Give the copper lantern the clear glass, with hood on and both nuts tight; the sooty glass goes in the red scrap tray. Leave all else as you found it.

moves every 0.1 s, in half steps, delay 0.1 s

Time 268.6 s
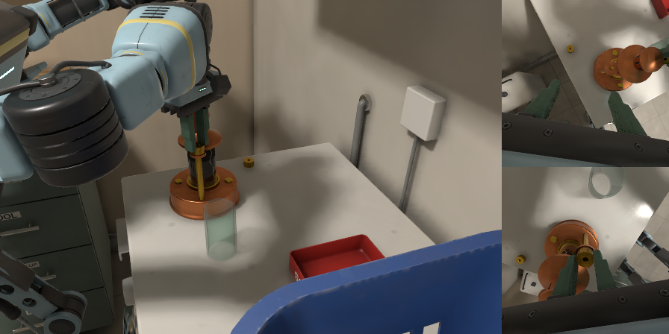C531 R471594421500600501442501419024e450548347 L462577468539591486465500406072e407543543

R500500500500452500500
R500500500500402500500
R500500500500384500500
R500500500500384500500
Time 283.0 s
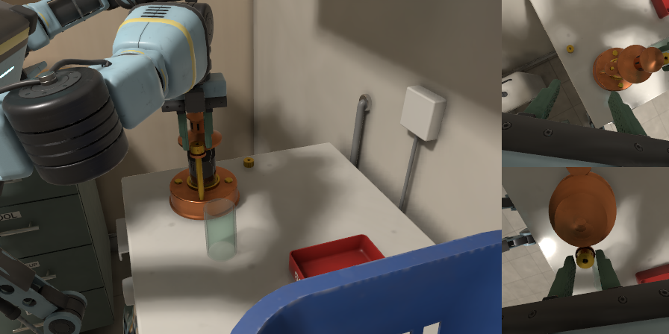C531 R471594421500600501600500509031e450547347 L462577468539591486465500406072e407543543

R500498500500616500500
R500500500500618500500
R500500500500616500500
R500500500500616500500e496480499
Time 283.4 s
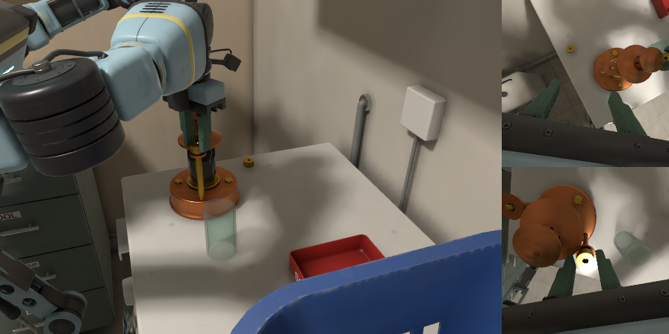C531 R471594421500600501570501429031e450544347 L462577468539591486465500406072e407543543

R500500500500618500500
R500500500500616500500
R500500500500616500500
R500500500500616500500
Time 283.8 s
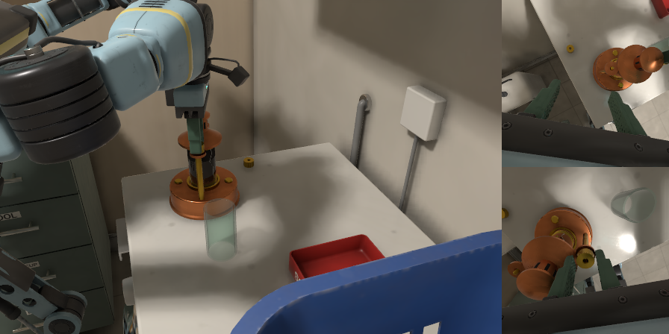C531 R471594421500600501490501400031e449541347 L462577468539591486465500406072e407543543

R500500500500616500500
R500500500498616500500
R500500500500618500500
R500500500500610500500e495480505
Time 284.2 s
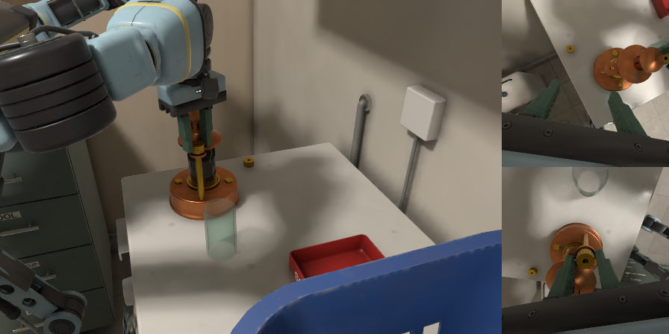C531 R471594421500600501417501444031e448538347 L462577468539591486465500406072e407543543

R500498498500566500500
R500498500500524500500
R500500500
hold
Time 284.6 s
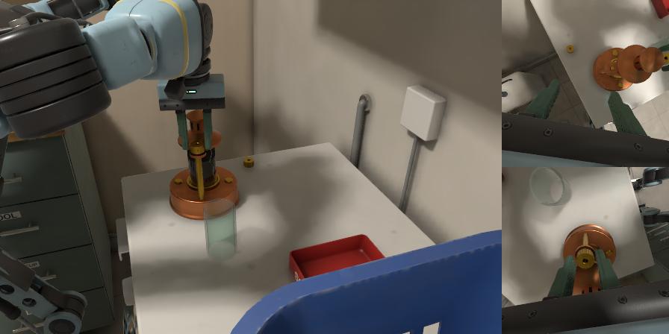C531 R471594421500600501400500493031e447535347 L462577468539591486465500406072e407543543

R500500500500490500482
R500500500500450500500
R500500500500408500500
R500500500500388500500
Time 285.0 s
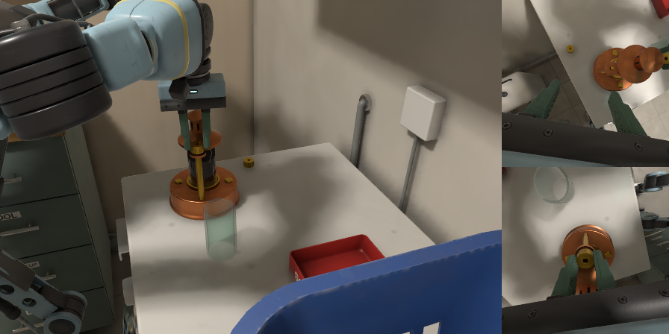C531 R471594421500600501403500477024e447536347 L462577468539591486465500406072e407543543

R500500500500384500500
R500500500500384500500
R500500500500382500500
R500500500500384500500
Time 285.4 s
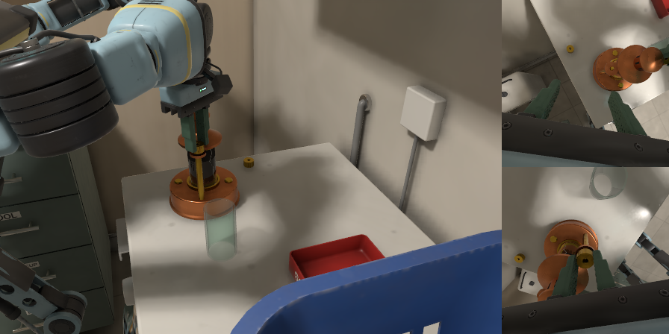C531 R471594421500600501454501411024e449540347 L462577468539591486465500406072e407543543

R500500500500384500500e502508500
R500502500500384500500
R498502500500384500500
R500502500500382500500
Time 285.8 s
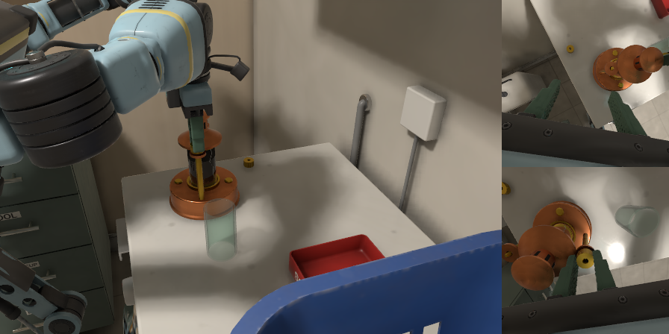C531 R471594421500600501538501408024e449543346 L462577468539591486465500406072e407543543

R500502500500382500500
R500502500500384500500
R500502500500384500500
R500502500500384500500
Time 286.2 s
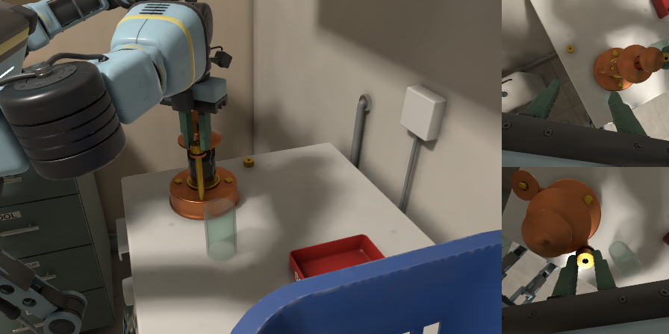C531 R471594421500600501596500471024e450546347 L462577468539591486465500406072e407543543

R500502500500384500500
R500502500500382500500
R500502500500382500500e500500502
R500502500500382500500
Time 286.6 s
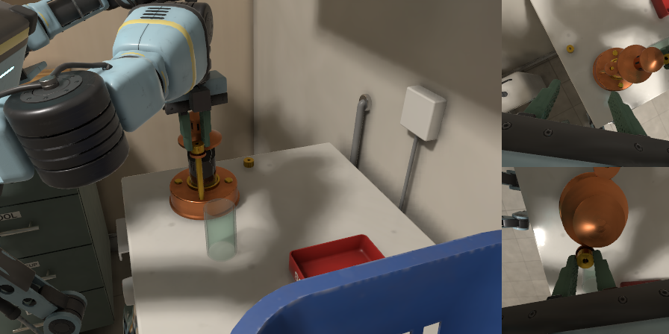C531 R471594421500600501583500555024e450549347 L462577468539591486465500406072e407543543

R500502500500384500500
R500502500500384500500
R500502500500384500500
R500502500500382500500
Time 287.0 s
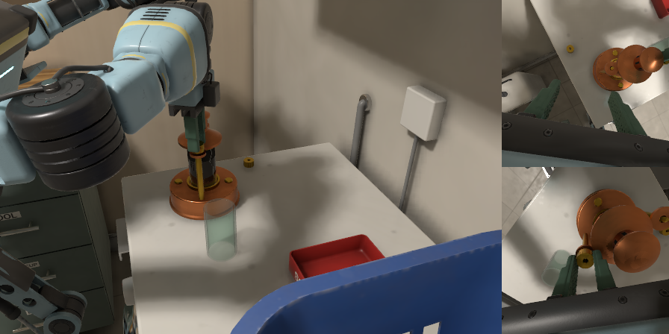C531 R471594421500600501511499599024e450549347 L462577468539591486465500406072e407543543

R500502500500382500500
R500502500500384500500
R500502502500400500510
R500502502500480500508
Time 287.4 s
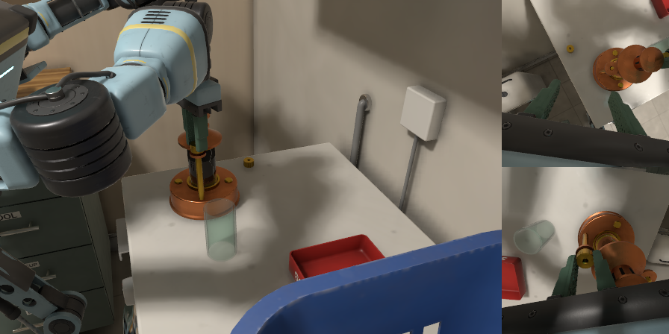C531 R471594421500600501430499572024e451551347 L462577468539591486465500406072e407543543

R500502500500568500500
R500500500500610500500
R500500500500616500500e497486496
R500500500500616500500
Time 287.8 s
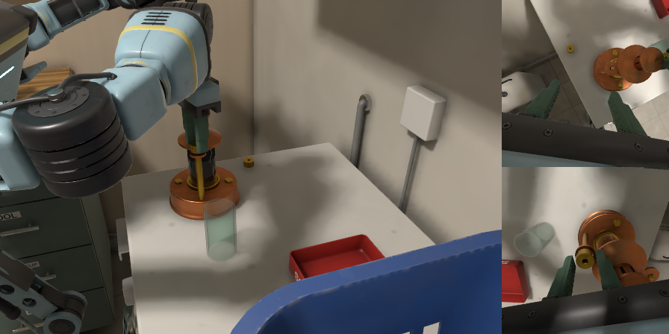C531 R471594421500600501452499588032e451551347 L462577468539591486465500406072e407543543

R500498500500616500500
R500500500500616500500
R500500500500618500500
R500500500500616500500
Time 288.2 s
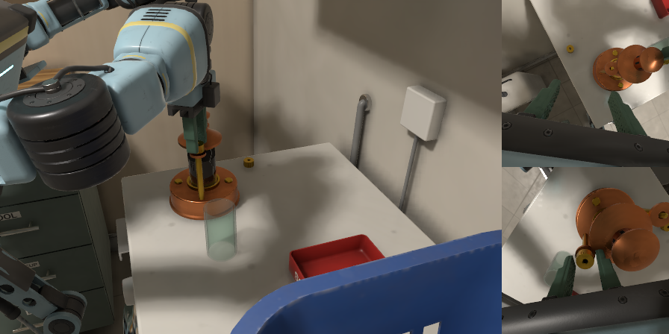C531 R471594421500600501537499593032e450549347 L462577468539591486465500406072e407543543

R500500500500616500500
R500500500500616500500e497484496
R500500500500616500500
R500500500500616498500
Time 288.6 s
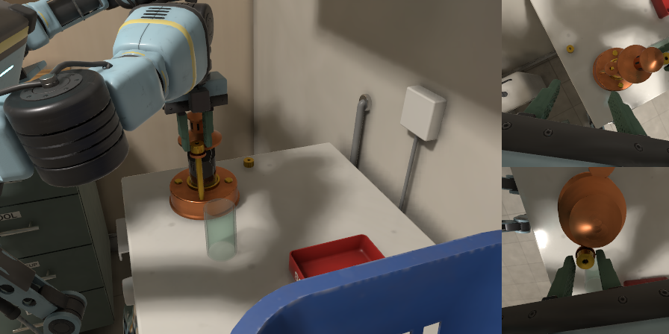C531 R471594421499600501595500530032e450547347 L462577468539591486465500406072e407543543

R500500500500616500500
R500500500500616500500
R500500500500616500500
R500500500500618500500
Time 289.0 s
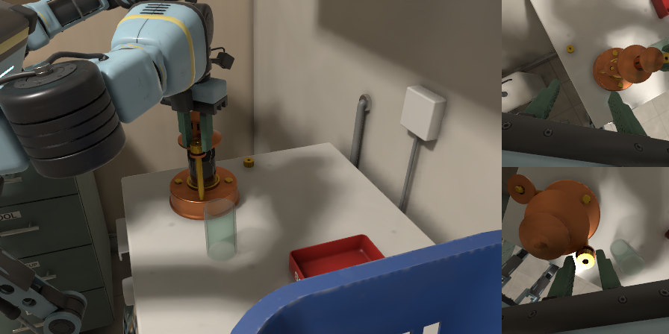C531 R471594421500600501584501446032e450545347 L462577468539591486465500406072e407543543

R500500500500616500500
R500500500500616500500e496480501
R500500500500616500500
R500500500500616500500
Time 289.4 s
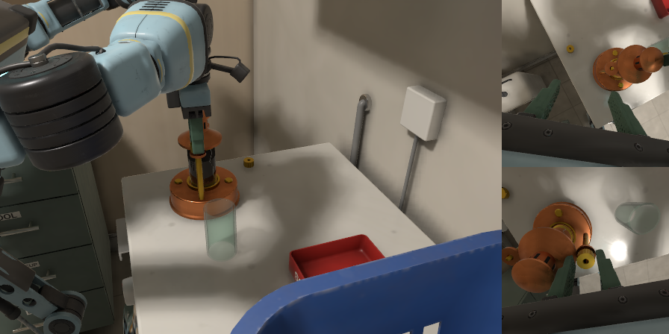C531 R471594421500600501512501401032e449542347 L462577468539591486465500406072e407543543

R500500500500616500500
R500500500500616500500
R500498500500616500500
R500498498500616500500
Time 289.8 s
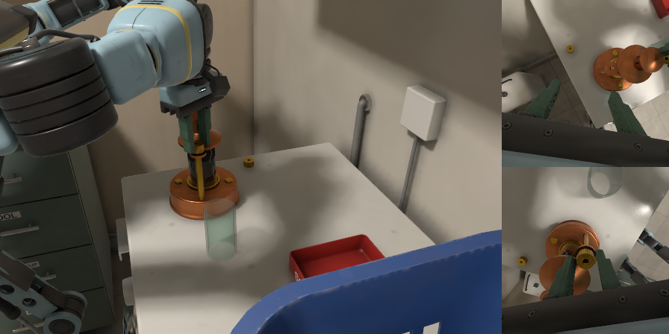C531 R471594421500600501431501428032e448539347 L462577468539591486465500406072e407543543

R500500500500600502481e495480505
R500502500500518502500
R500500500500430500500
R500500500500392500500
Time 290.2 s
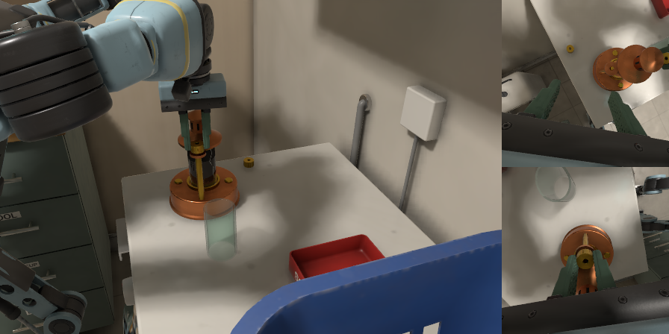C531 R471594421500600501403500476023e447536347 L462577468539591486465500406072e407543543

R500500500500384500500
R500500500500384500500
R500500500500384500500
R500500500500384500500
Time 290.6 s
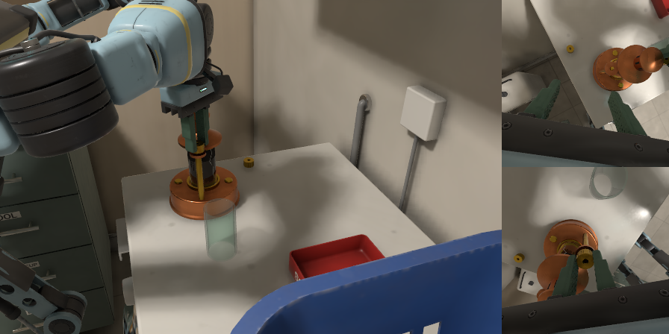C531 R471594421500600501454501411023e449540347 L462577468539591486465500406072e407543543

R500500500500382500500
R500500500500384500500
R498500500500384500500
R498500500500384500500
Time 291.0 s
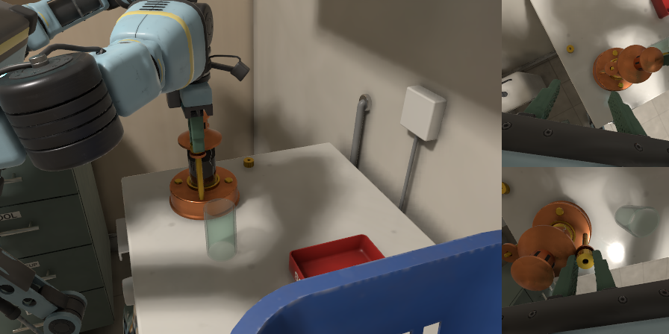C531 R471594421500600501539501408023e449544347 L462577468539591486465500406072e407543543

R500500500500384500500e502508502
R500500500500382500500
R500500500500382500500
R500500500500384500500
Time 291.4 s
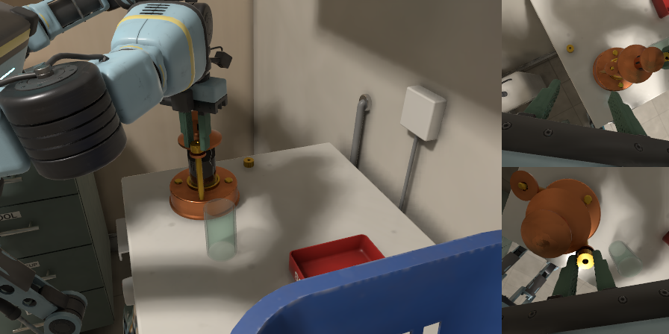C531 R471594421500600501596500471023e450546347 L462577468539591486465500406072e407543543

R500500500500384500500
R500500500500382500500
R500500500500384500500e500502502
R500500500500384500500
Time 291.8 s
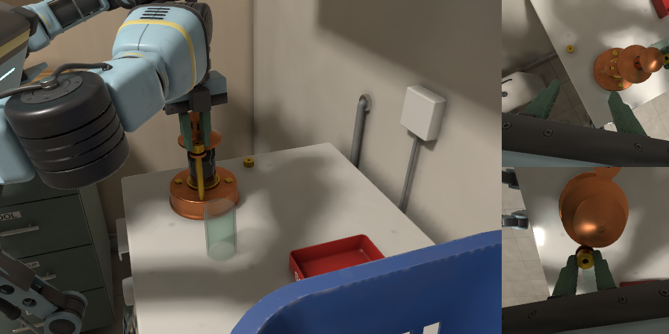C531 R471594421500600501583499556023e450549347 L462577468539591486465500406072e407543543

R500502500500384500500
R500502500500384500500
R500500500500384500500
R500500500498384500500
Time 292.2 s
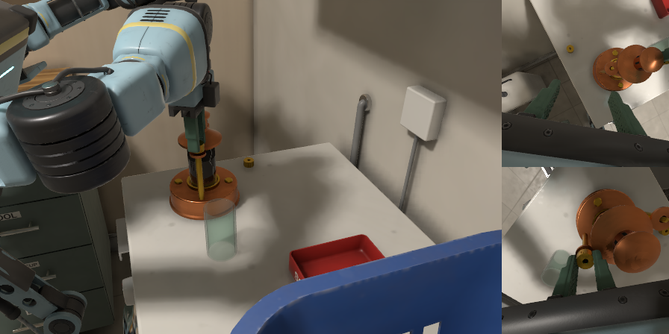C531 R471594421500600501511499599023e450550347 L462577468539591486465500406072e407543543

R500500500498382500500
R500500502500382500500
R500500500500392500500
R500494500500434500500
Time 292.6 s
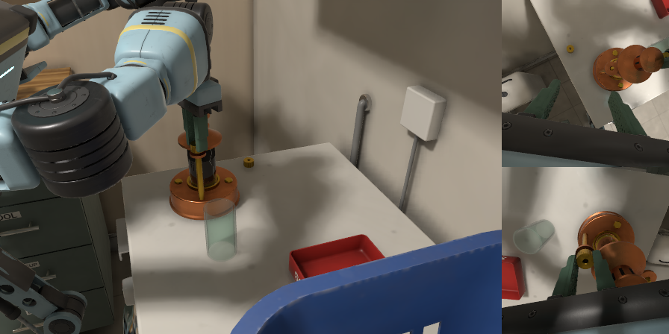C531 R471594421500600501430499571023e451552347 L462577468539591486465500406072e407543543

R500488500500476500500
hold
R500496500
hold
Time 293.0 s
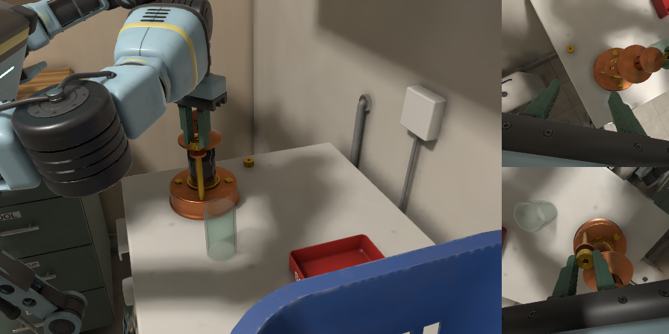C531 R471592421500600501412500547023e451551347 L462577468539591486465500406072e407543543

hold
R500478500
R498458498500506500500
R494462489500532500500
R490480479500564500500e496482478
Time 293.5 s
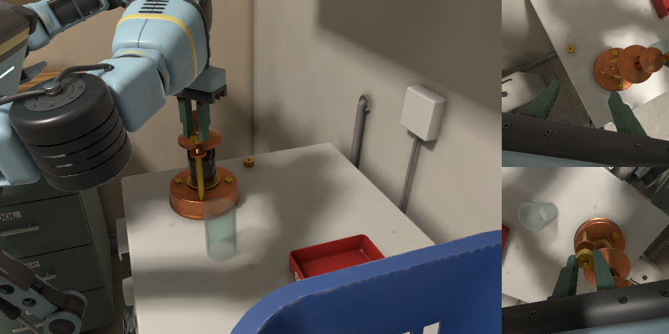C531 R471588421500600501413500549023e450549348 L462577468539591486465500406072e407543543

R487504472500582500500e496492468
R485522470500590500500e495500462
R485532470500594500500
R485534470500594500500
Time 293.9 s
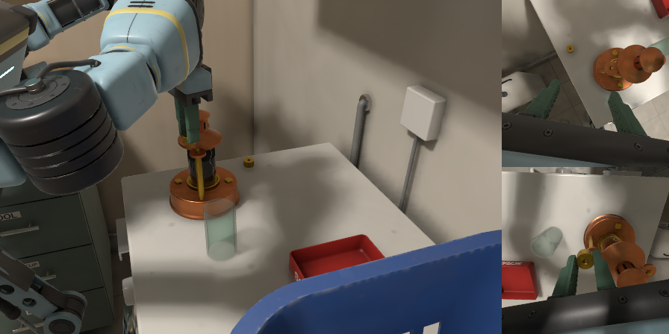C531 R468588416500600501453499588023e450547341 L462577468539591486465500406072e407543543

R485536470500594502500
R485534474500594500500
R488536476500594500500
R488536476500594500500e495508472
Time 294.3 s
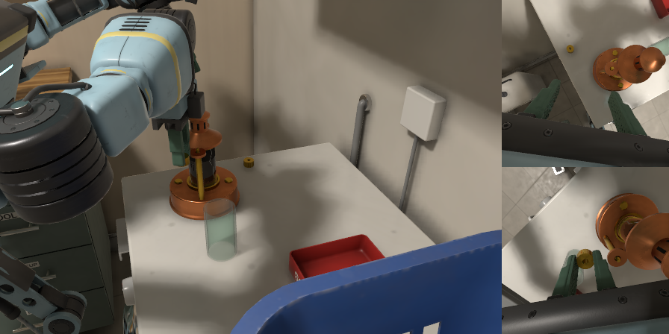C531 R465595409500600501522499598023e449550334 L462577468539591486465500406072e407542543

R488536478500594500500e496508476
R488536480500594500500e497512480
R491536481500594500500e494508479
R491540481500594500500e495512481 L501500496
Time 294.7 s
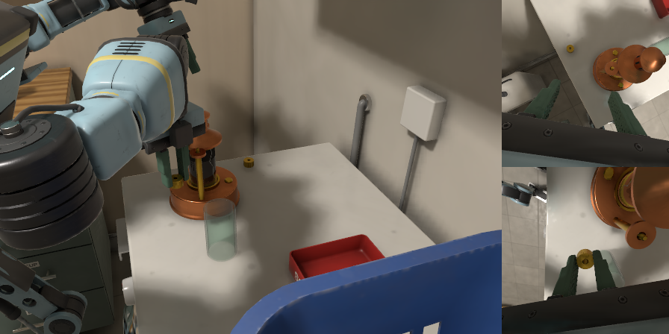C531 R462603404500600501580500560023e448553328 L462577468539591486465500406072e407543543

R491538481500594500500 L506500475
R491542481498594500500 L511502449
R493538481498594498500 L517500424
R491538481500594498500 L521500409
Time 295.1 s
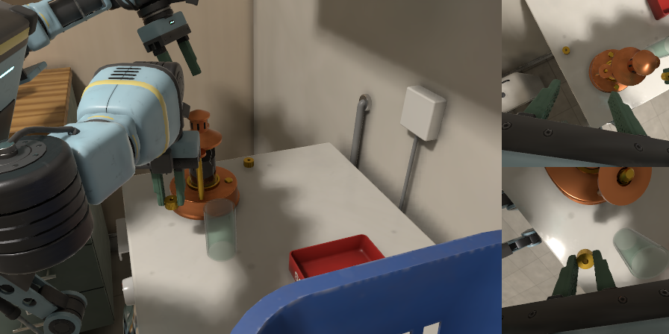C531 R460612400500600500600500493023e447556324 L463577462539591486465500406072e412542539

R491538481500594500500 L520500405e560478427
R491540481500590500500 L519500409498500498500e552478424
R491548485500574498500 L514500429
R492554489500558498500e497524492 L510500452
